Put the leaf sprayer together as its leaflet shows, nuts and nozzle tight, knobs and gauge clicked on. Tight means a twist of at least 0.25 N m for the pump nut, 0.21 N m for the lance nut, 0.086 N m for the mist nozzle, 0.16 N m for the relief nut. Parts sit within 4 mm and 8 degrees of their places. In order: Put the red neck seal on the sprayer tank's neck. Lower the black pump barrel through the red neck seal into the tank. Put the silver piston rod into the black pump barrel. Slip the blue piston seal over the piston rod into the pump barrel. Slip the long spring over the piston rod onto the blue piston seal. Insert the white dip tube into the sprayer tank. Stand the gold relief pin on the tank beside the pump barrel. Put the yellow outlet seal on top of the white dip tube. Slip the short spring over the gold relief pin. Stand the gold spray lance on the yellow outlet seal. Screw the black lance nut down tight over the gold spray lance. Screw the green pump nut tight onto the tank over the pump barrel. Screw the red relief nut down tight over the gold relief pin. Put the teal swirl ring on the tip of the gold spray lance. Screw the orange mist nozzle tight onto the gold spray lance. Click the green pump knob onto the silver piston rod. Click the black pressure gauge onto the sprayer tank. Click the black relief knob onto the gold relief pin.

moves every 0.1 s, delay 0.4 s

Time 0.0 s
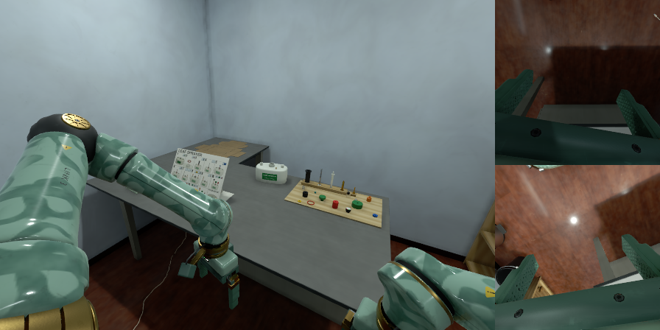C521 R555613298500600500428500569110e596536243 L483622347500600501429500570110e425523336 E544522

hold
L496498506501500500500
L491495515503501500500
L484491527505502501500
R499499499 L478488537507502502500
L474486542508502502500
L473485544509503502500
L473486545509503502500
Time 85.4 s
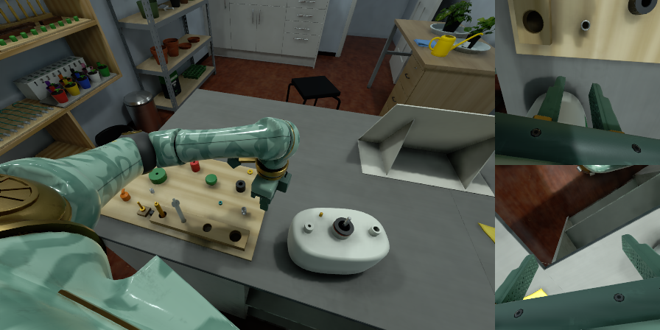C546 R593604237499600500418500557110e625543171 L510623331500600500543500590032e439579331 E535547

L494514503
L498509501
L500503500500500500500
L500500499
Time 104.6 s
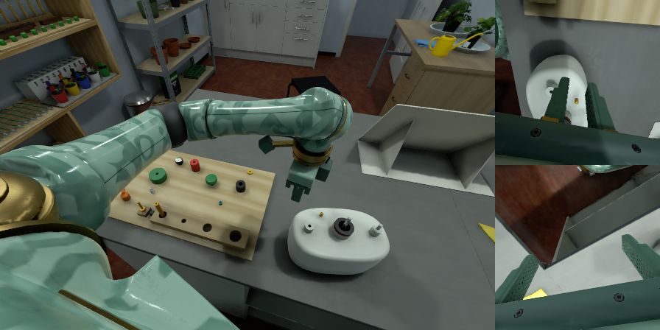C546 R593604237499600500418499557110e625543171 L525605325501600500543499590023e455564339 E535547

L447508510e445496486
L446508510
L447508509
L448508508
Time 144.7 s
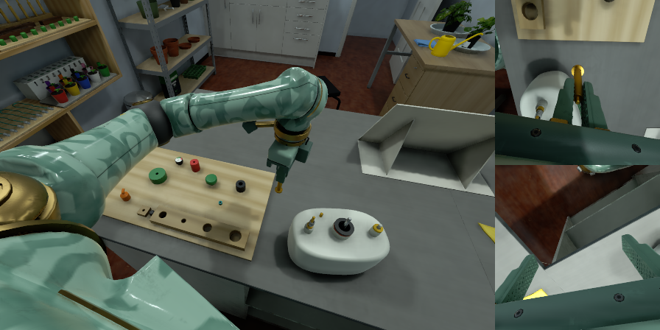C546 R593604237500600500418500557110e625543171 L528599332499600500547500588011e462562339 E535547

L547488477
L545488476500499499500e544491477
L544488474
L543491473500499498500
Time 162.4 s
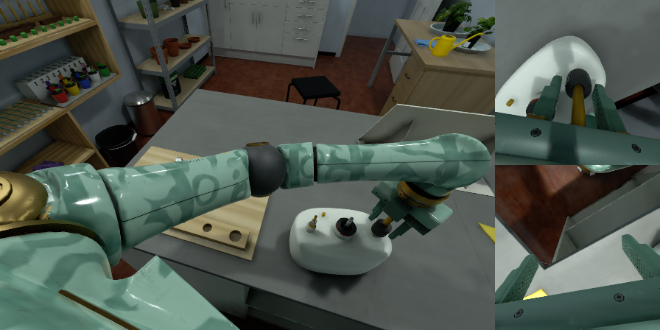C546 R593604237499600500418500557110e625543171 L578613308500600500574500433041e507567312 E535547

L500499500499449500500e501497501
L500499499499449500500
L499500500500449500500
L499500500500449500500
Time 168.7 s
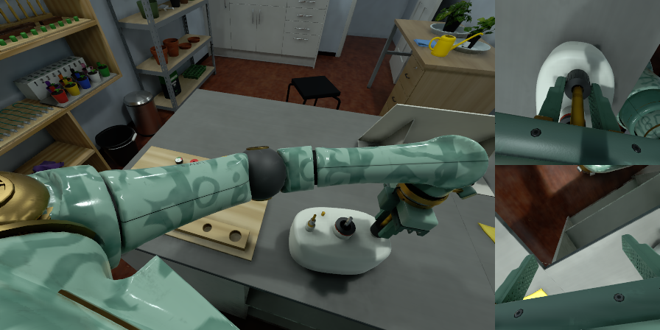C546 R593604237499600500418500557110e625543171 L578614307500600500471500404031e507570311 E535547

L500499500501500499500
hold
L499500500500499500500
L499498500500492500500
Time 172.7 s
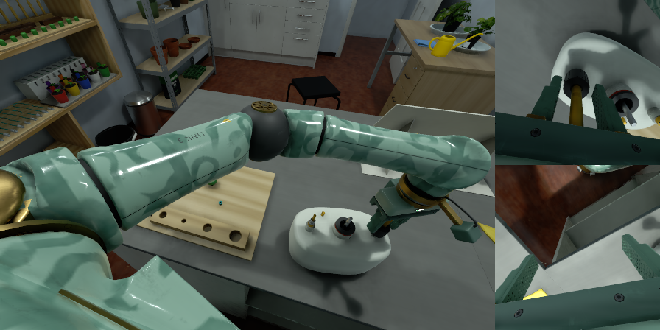C546 R593604237499600500418500557110e625543172 L578613308500600500401500484039e507553318 E535547

L500501500500508500500
L500503500500518500500
L500503500500533500500
L500503500500545500500
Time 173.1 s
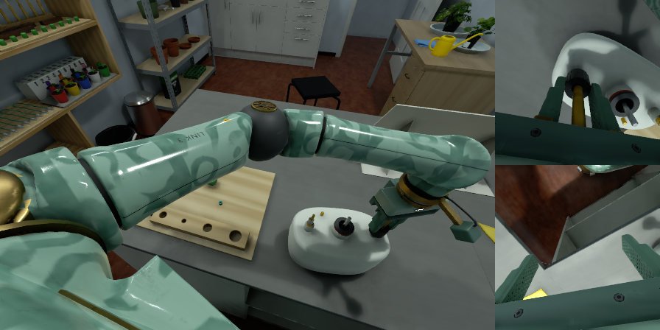C546 R593604237500600500418500557110e625543172 L578613308500600500401500485031e507553318 E535547

L500503500500550500500
L500503500500551500500
L500502500500551500500
L500502500500552500500
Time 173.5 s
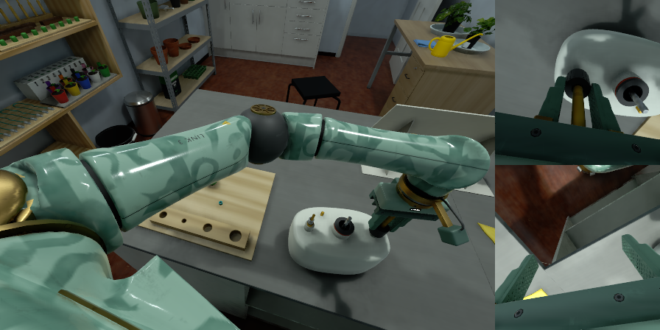C546 R593604237500600500418500557110e625543172 L578613308500600500404500530031e507555318 E535547

L500502500500552501500
L501502500500552501500
L501502500500552500500
L500502500500551500500
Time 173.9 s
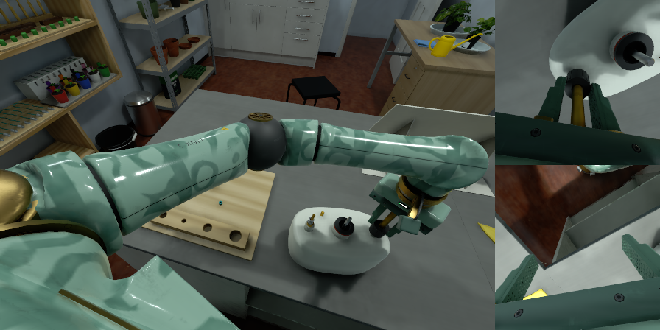C546 R593604237500600500418500557110e625543172 L578613308500600500452500588031e506559317 E535547

L500501500500552500500
L500501500500552500500
L500501500500551500500
L500501500500552500500
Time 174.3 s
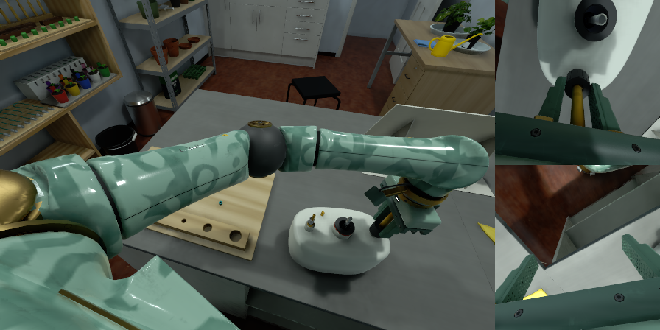C546 R593604237500600500418500557110e625543172 L578613308500600500527500596031e506561316 E535547

L500501500501552500500
L500501500501552500500
L500500500500552501500
L500500500500551501500
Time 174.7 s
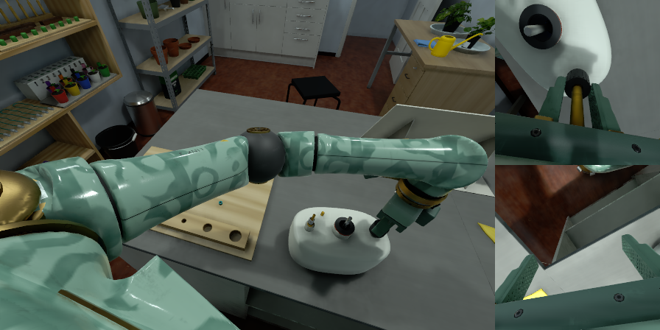C546 R593604237500600500418500557110e625543172 L578613308500600500587500550031e506564315 E535547

L500500500500551500500
L500500500501551500500
L500500500501552501500
L500500499501551501500
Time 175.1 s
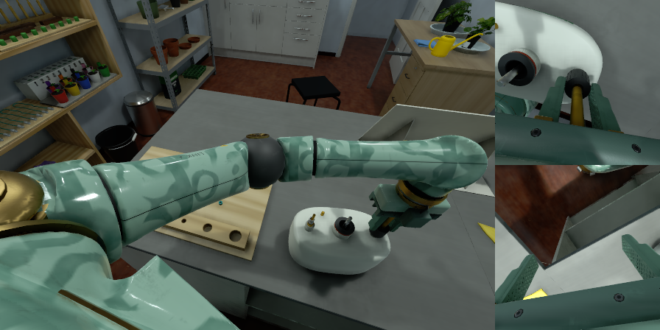C546 R593604237499600500418500557110e625543171 L578614308500600500597500475031e506566313 E535547

L499500500501551501500
L499500500501552501500
L499499500501551501500
L500499500501548500500
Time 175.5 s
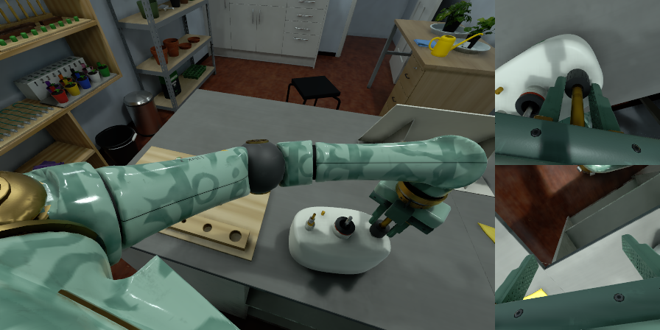C546 R593604237500600500418500557110e625543171 L578614308500600500552500414031e506568312 E535547

L500499500501530500500
L500499500501511500500
hold
hold
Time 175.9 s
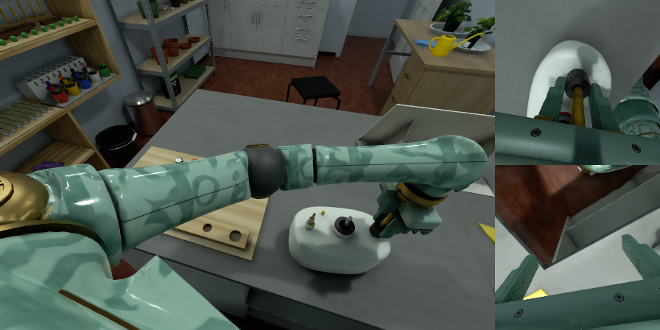C546 R593604237499600500418500557110e625543171 L578614308500600500479500402031e506569311 E535547

L500499500501499500510
hold
hold
hold
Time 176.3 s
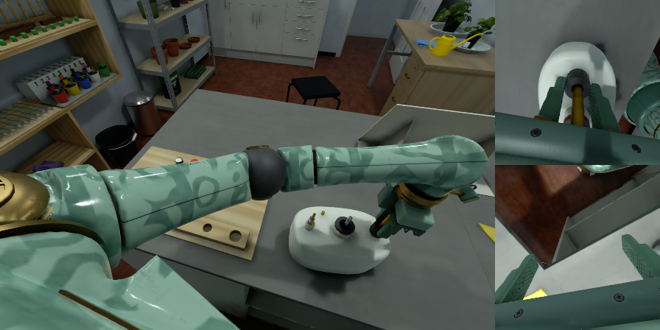C546 R593604237499600500418500557110e625543171 L578614308500600500469500405031e507569311 E535547

L499500499500499499500
L499498499500492499500
L499497500500482500500
L500498500500468500500
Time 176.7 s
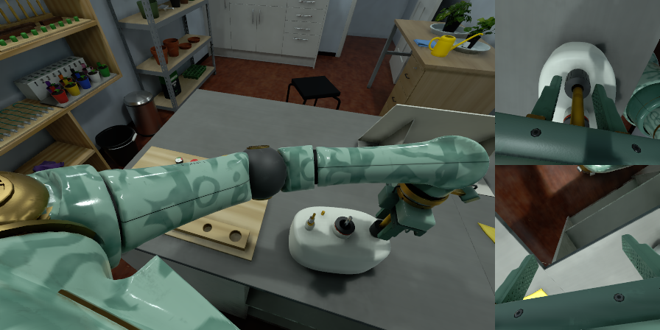C546 R593604237499600500418500557110e625543172 L578614308500600500470500405041e507569311 E535547

L500499500499456500500e500499501
L499499500499450500500
L499500499500449500500
L500499500501449499500
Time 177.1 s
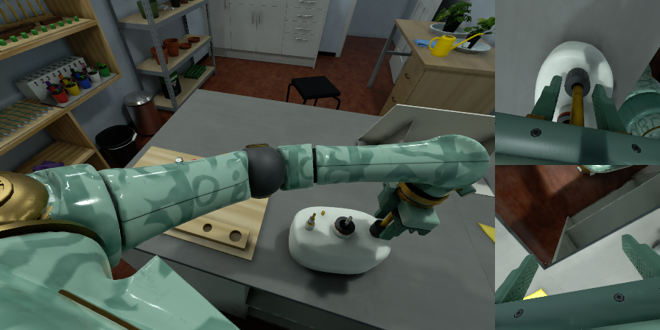C546 R593604237499600500418500557110e625543172 L578613308500600501497501400041e507568312 E535547

L500499500500449499500
L499500499499449500500
L499500500500449500500
L500499500500450500500
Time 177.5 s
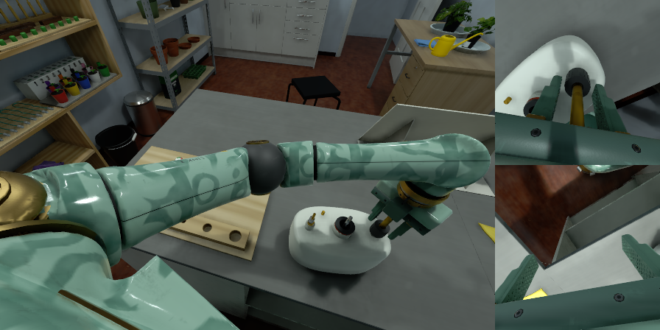C546 R593604237499600500418500557110e625543171 L578613308500600500567500426041e506567313 E535547

L499500500500449500500
L499500500500448500500
L500499500500450499500
L500499499500450499500
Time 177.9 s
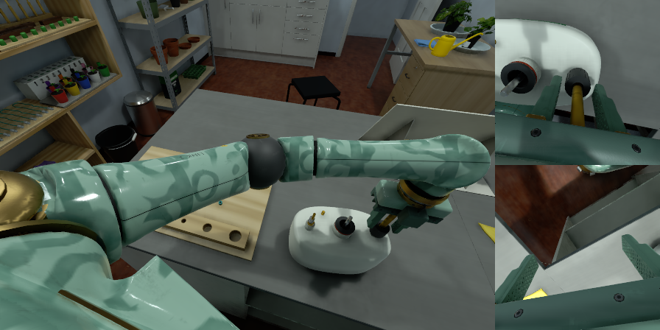C546 R593604237499600500418500557110e625543171 L578613308500600500600500493041e506565314 E535547

L499500499500449500500
L499500500500449500500
L499500500500449500500e500497501
L499499500499449499500
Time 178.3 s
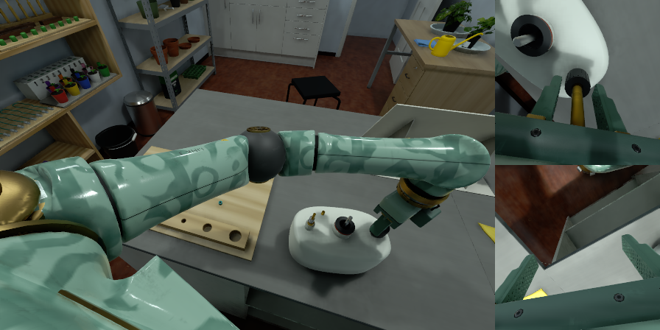C546 R593604237499600500418500557110e625543171 L578613307500600500576500565041e506562315 E535547

L500499499500449499500
L500499500500449500500
L500500500500449500500
L499500500500448499500
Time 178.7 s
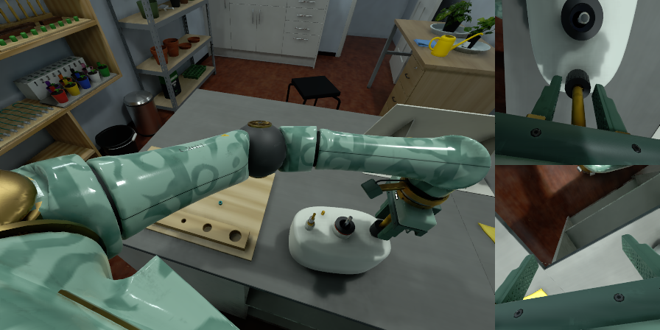C546 R593604237499600500418500557110e625543171 L578613307500600500508500600041e506560316 E535547

L499500500500449499500
L499499500500449500500
L500499499500449500500
L500500499500449499500
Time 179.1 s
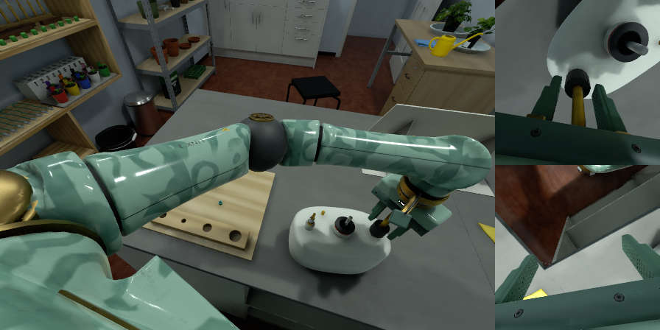C546 R593604237499600500418500557110e625543171 L578613308500600501429500570041e506557317 E535547

L499500500500452499500
L499499500500470500500
hold
hold
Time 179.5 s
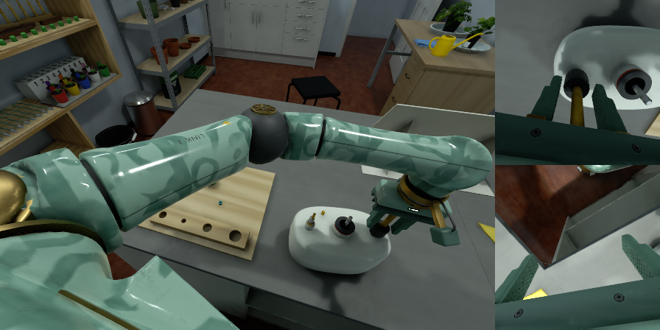C546 R593604237499600500418500557110e625543171 L578613307500600501401500510041e507553318 E535547

hold
L499500500500500500460
hold
hold
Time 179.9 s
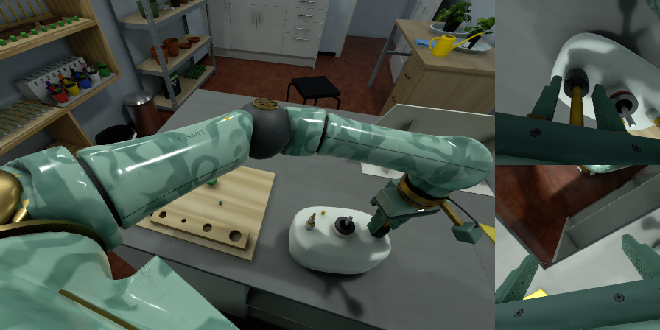C546 R593604237499600500418500557110e625543171 L578613307500600500401500484041e507552318 E535547

hold
L500500500500502500500
L500501500500509500500
L500502500500518500500
L500502500499532500500
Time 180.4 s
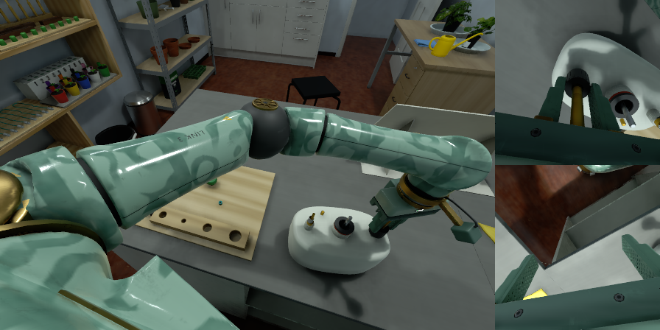C546 R593604237499600500418500557110e625543171 L578613308500600500401500483031e507552318 E535547

L500502500499544500500
L500502500500549500500
L500502500500550500500
L500502500500551500500
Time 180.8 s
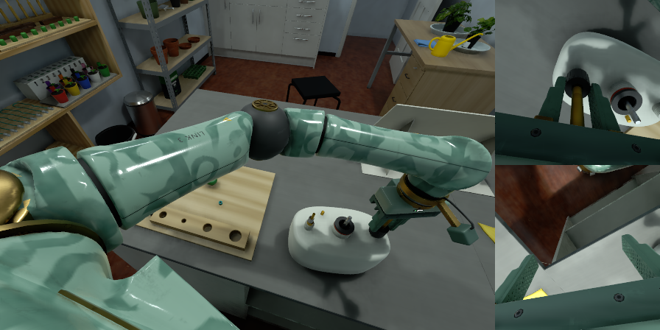C546 R593604237500600500418500557110e625543172 L578613308500600500400500504031e507554318 E535547

L500502500500551500500
L500501500500551501500
L501501500500551501500
L501501500500552500500
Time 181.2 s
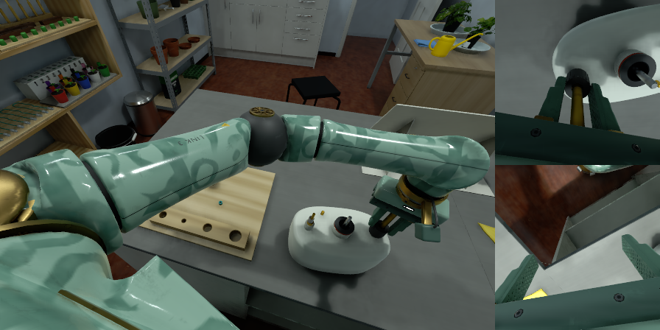C546 R593604237500600500418500557110e625543172 L578613308500600500428500569031e506557318 E535547

L500501499500550500500
L500501499500551500500
L500501499500551500500
L500500499500551500500
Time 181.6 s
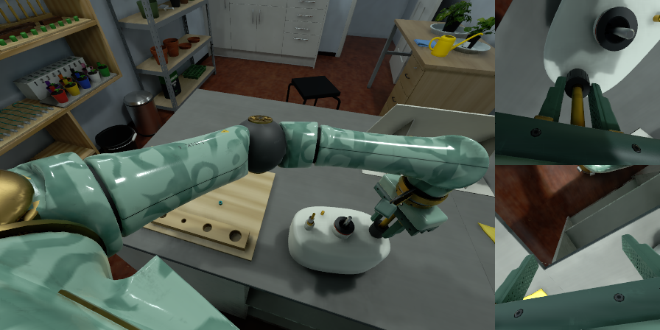C546 R593604237500600500418500557110e625543171 L578613308500600500496500600031e506560316 E535547

L500500499500550500500
L500500499500551500500
L500500499500551500500
L500500500500550501500
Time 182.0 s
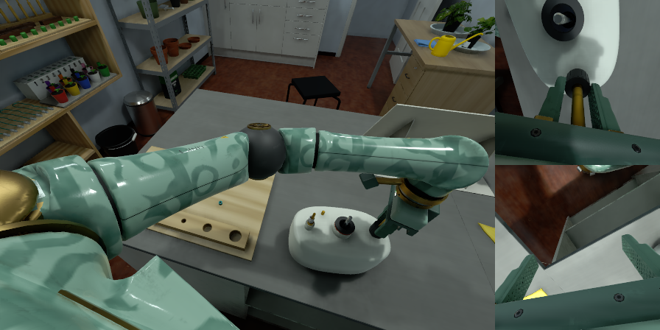C546 R593604237500600500418500557110e625543171 L578613308500600500566500575031e506562315 E535547

L500500500500548501500
L499500500501541501500
L499499500501530500500
L499499500500516500500
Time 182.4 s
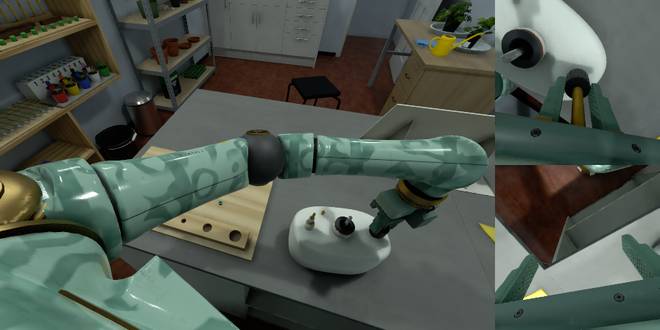C546 R593604237500600500418500557110e625543171 L578613308500600500600500509031e506565314 E535547

L499499500500505501500
hold
hold
L500499500500500500511
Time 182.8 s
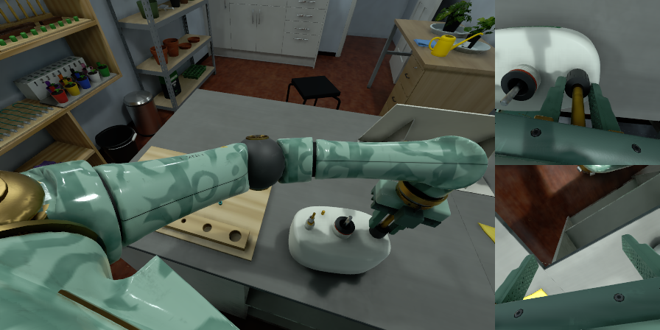C546 R593604237499600500418500557110e624543171 L578614308500600500590500456031e506566313 E535547

hold
hold
hold
L499500499500499500500
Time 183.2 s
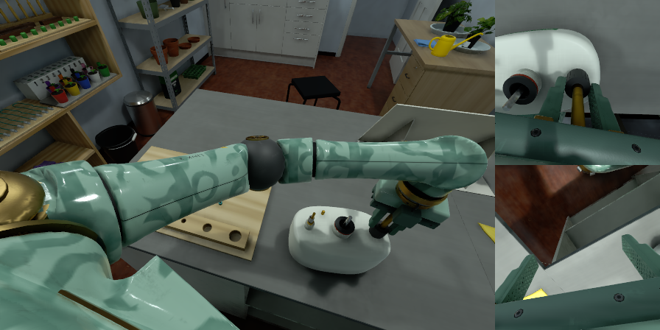C546 R593604237499600500418500557110e625543171 L578614308500600500589500455039e506566313 E535547

L499503499500492500500
L499505500500482500500
L500504500500467500500
L499504500500455500500
L499504500500449500500
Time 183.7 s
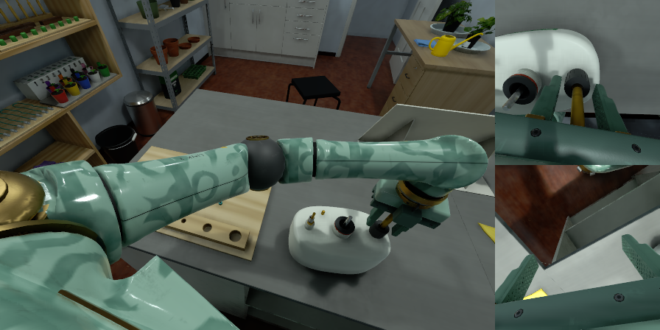C546 R593604237499600500418500557110e625543171 L578614307500600500590500456042e506566313 E535547

L499504500500448500500
L499504500499448500500
L499504500499451500500
L499504500500469500500
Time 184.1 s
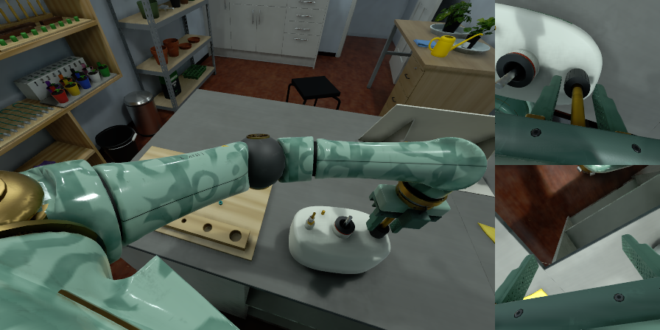C546 R593604237500600500418500557110e625543172 L578614308501600500598499518042e506565314 E535547

hold
hold
L499504500499500501500
hold
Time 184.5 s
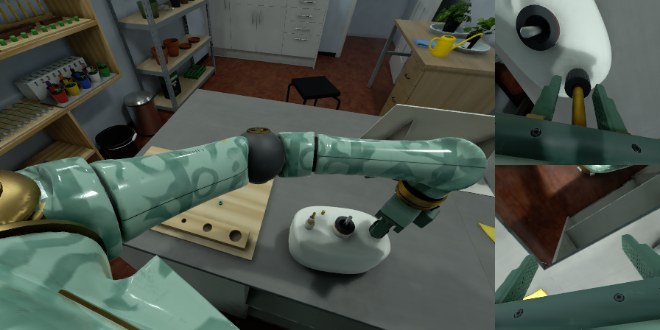C546 R593604237500600500418500557110e625543172 L578614308500600500570499572042e506563315 E535547

hold
L499504500500500500460
L499504500500500500460
L499504500500500500469
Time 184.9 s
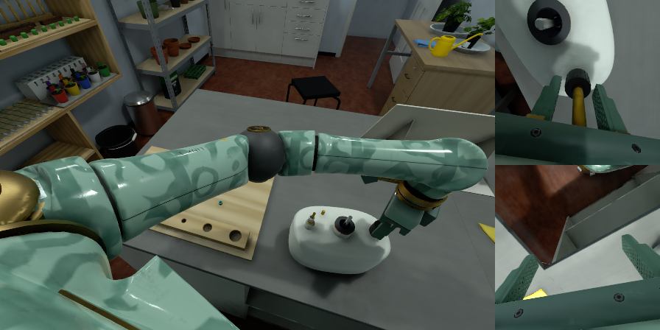C546 R593604237500600500418500557110e625543172 L578614308500600500567500574042e506563315 E535547

hold
L499505500
L499509500
L499513500500503500500
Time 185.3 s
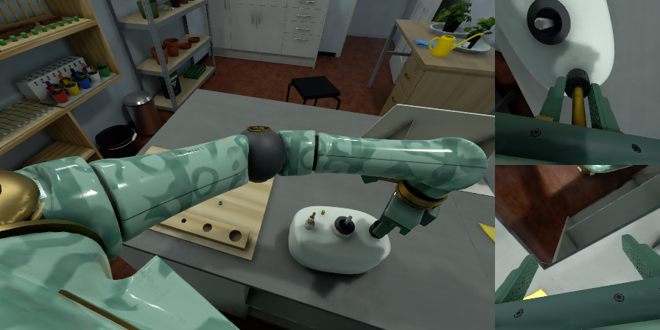C546 R593604237500600500418500557110e625543172 L578614308500600500567500574030e506563315 E535547

L499514500500516501500
L499514500500531501500
L499514500500538501500
L499514500500540501500
L499514500500540501500
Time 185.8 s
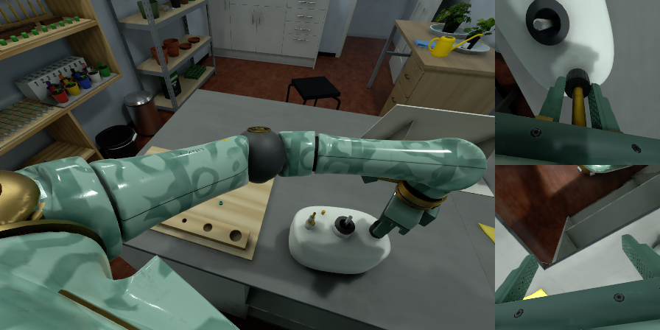C546 R594604237500600500418500557110e625543172 L578614308501600501574499568030e507563315 E535547

L500514500500539501500
L500514500500535502500
L499514500500530502500
L499514500500528501500
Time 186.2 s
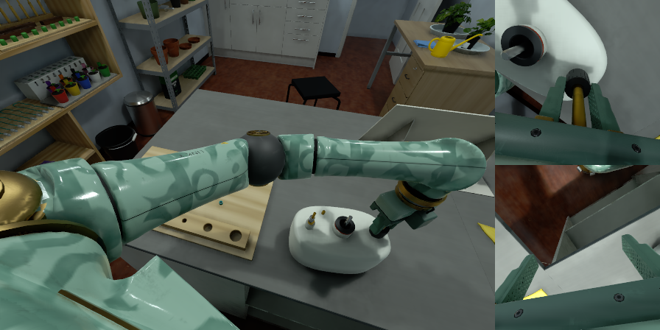C546 R594604237500600500418500557110e625543172 L578614308501600500599499517030e507565315 E535547

L499514500500528501500
L499513500500528501500
L499513500500526501500
L499513500500517501500
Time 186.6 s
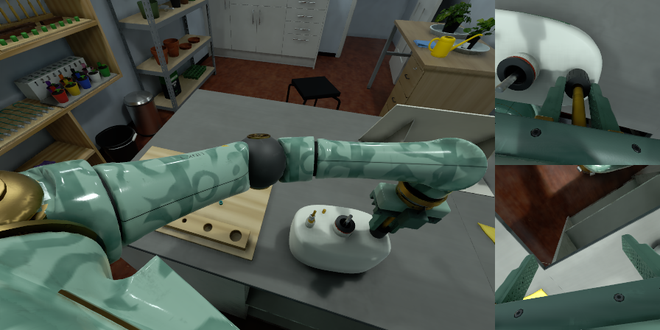C546 R594604237500600500418500557110e625543172 L578614308501600500596499471030e507566314 E535547

hold
hold
L499514500
L499514500500502501500
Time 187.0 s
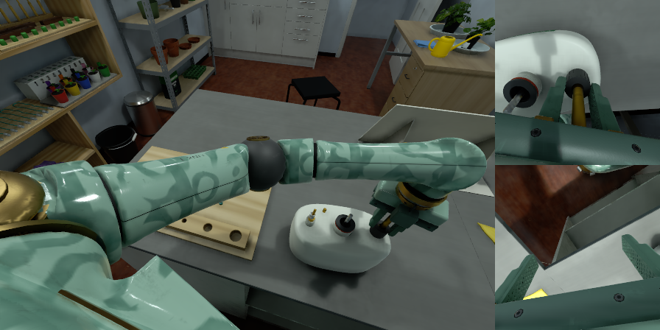C546 R594604237500600500418500557110e625543172 L578614308501600500581499442030e507566313 E535547

L499514500500508501500
L499514500500515501500
L499514500500519501500
L498514500500519501500
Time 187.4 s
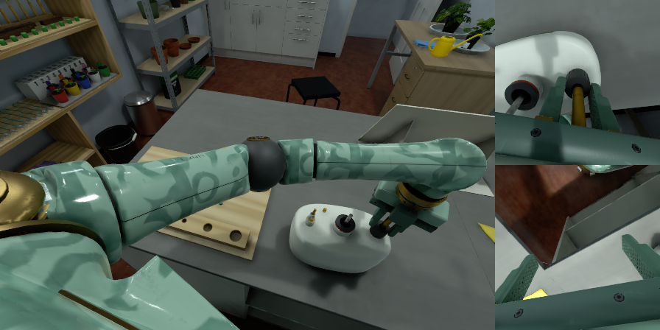C546 R594604237500600500418500557110e625543172 L579614308501600500579499439030e507566313 E535547

L498514500500513501500
hold
hold
L498514500500511501500
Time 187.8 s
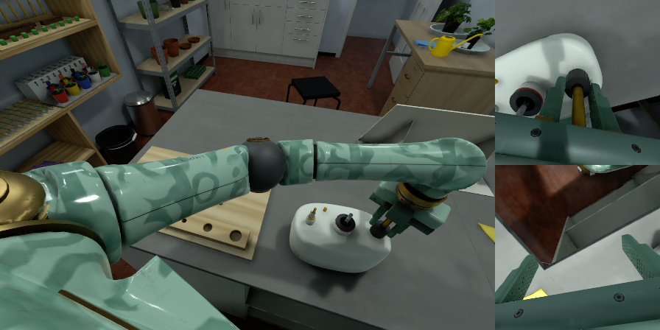C546 R594604237500600500418500557110e625543172 L579614308501600500564499423030e507567313 E535547

L498514500500522501500
L498514500500527502500
L498514500500526502500
L498514500500517501500
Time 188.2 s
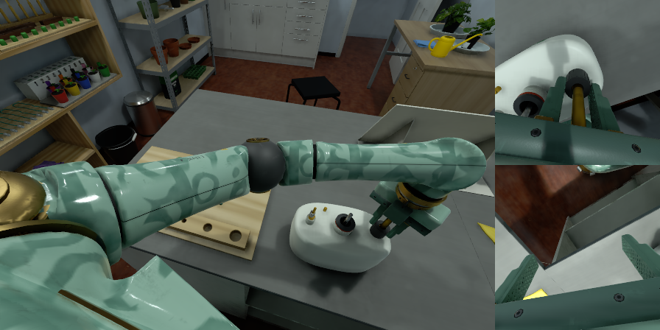C546 R594604237500600500418500557110e625543172 L579614308501600500556499417030e507567313 E535547

hold
hold
L498508501
L498502501
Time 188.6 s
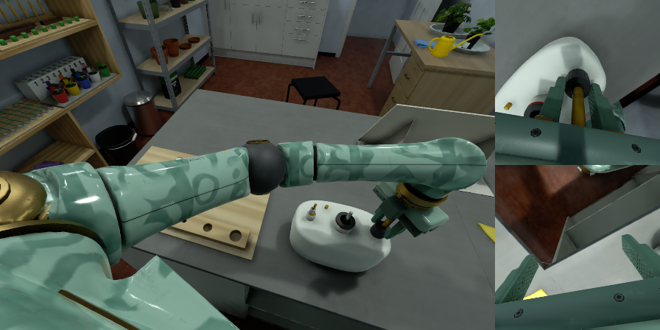C546 R593604237500600500418500557110e625543172 L579614308501600500528500404030e507567313 E535547

L498501501
hold
hold
hold
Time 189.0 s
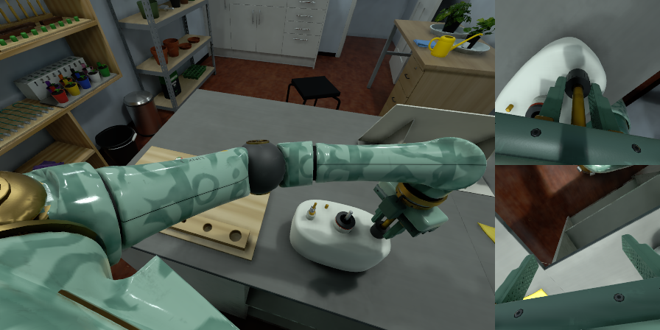C546 R593604237499600500418500557110e625543171 L578614307501600500527500404030e506567313 E535547

L498501500500501501539
hold
L499501500
hold
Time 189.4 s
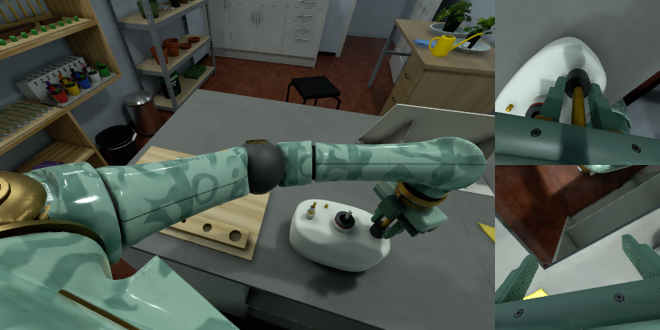C546 R593604237500600500418500557110e625543171 L578614307501600500526500404030e506567313 E535547

L500500500
L500494500
L500486500
L499474499
L499463499
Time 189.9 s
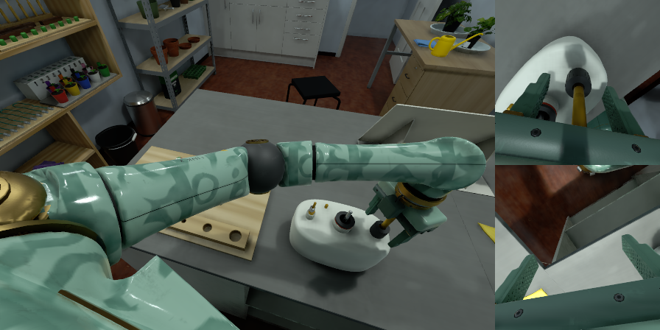C546 R593604237500600500418500557110e625543171 L578614308500600500526500403069e506567313 E535547

L499454500
L498450501500499501500
L490459503500495501500
L479473507500492500500
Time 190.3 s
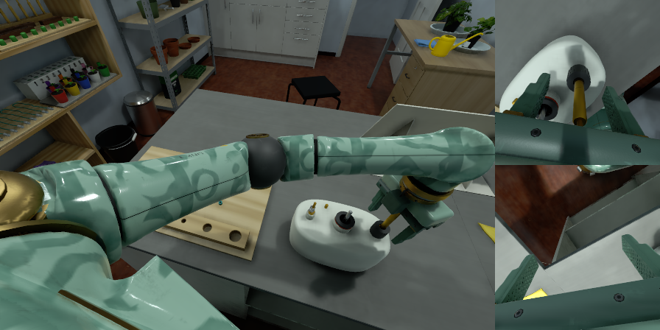C546 R593604237499600500418500557110e625543171 L578606307500600500526500403069e507561315 E535547

L466491514500489500500
L457506518500487501500e460505530
L452514520499486501500e456512528
L451515520499486501500
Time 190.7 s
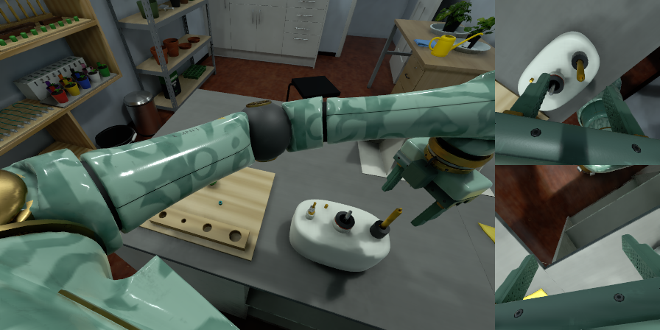C546 R593604237499600500418500557110e624543172 L575587309500600500530500405069e504550321 E535547

L451514519499487501500
L451514519499487501500
L451515519500486501500
L451515519500486501500
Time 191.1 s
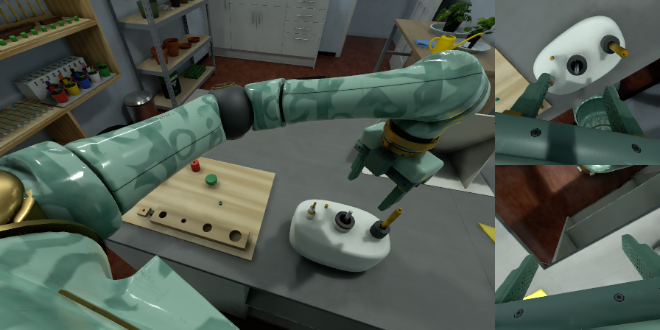C546 R593604237499600500418499557110e625543171 L557589316501600500548500412069e486553334 E535547

L451515519499487501500e449511505
L452515519499487500500
L452515519500486500500
L451515519500486501500
